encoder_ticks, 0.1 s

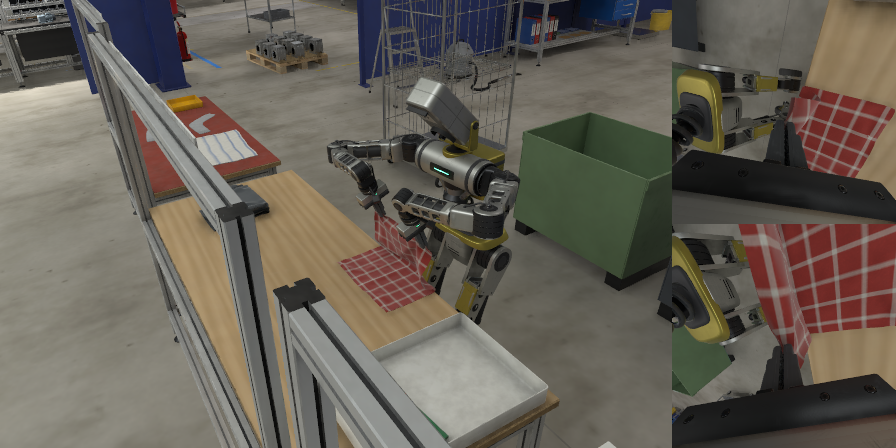R joints 81 48 -77 126 -68 100 -3, 264 -150 992, -39 4 -92, 92 -11 -39, 3. L joints 99 36 -97 117 -62 91 -16, 287 107 992, -38 4 -92, 92 -10 -38, 2. Torso joints 417. Base. Camera 1315 1222 1977, -45 -73 -51, -83 55 -6
2973,2598,1168,3482,1274,3189,2017,3,3176,2455,941,3381,1338,3082,1863,2,417,0,0,2048

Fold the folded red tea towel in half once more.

2959,2588,1159,3442,1260,3194,1986,4,3160,2441,932,3340,1329,3091,1836,4,417,0,0,2048
